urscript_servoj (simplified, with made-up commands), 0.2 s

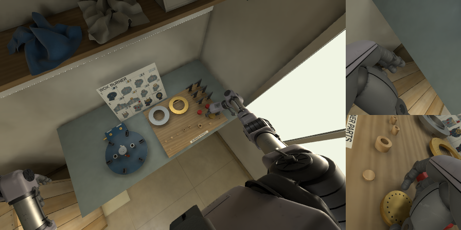R joints 12 34 45 78 -71 -103, 353 -477 20, -4 4 -100, 48 88 2, 36, tips 15 12 113, 24 81 115, 5 44 74, -11 40 66, -27 38 60. L joints 12 37 99 23 -105 0, 411 524 292, -54 21 -81, -84 -13 52, 96, tips 15 12 123, 26 -105 124, 5 -106 125, -16 -106 122, -40 -102 103. Torso joints 786. Base. Camera 208 -29 943, 31 -19 -93, -53 -85 0
right: servoj([0.2021, 0.5914, 0.7833, 1.3653, -1.2336, -1.7932])
right: rq_move(160)
right: set_thumb([0.015, 0.012, 0.113])
right: set_index([0.024, 0.081, 0.115])
right: set_middle([0.005, 0.044, 0.074])
right: set_ring([-0.011, 0.040, 0.066])
right: set_little([-0.027, 0.038, 0.060])
left: servoj([0.2086, 0.6523, 1.7205, 0.4061, -1.8337, 0.0042])
left: rq_move(0)
left: set_thumb([0.015, 0.012, 0.123])
left: set_index([0.026, -0.105, 0.124])
left: set_middle([0.005, -0.106, 0.125])
left: set_ring([-0.016, -0.106, 0.122])
left: set_little([-0.040, -0.102, 0.103])
set_torso([0.786])
set_base([0.000, 0.000, 0.0000])

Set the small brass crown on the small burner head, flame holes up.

right: servoj([0.2275, 0.5812, 0.7356, 1.3530, -1.2288, -1.8208])
right: rq_move(161)
right: set_thumb([0.015, 0.012, 0.114])
right: set_middle([0.005, 0.044, 0.075])
right: set_ring([-0.012, 0.040, 0.066])
left: servoj([0.2088, 0.6533, 1.7200, 0.4078, -1.8334, 0.0048])
set_base([0.000, 0.000, 0.0001])
